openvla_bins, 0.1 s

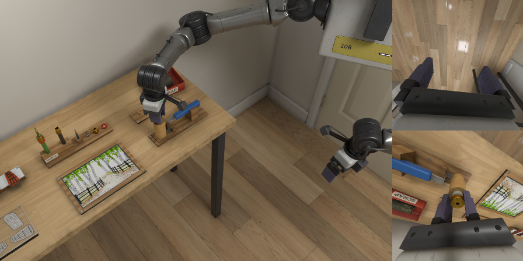R -130 -51 1309, 2 63 78, -26 76 -60, 27. L 438 117 1182, -13 59 79, 83 -38 42, 94. Base. Camera 1108, -2 -63 -78

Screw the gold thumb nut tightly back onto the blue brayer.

128 128 128 129 154 161 0 128 128 128 128 128 128 255 128 128 128
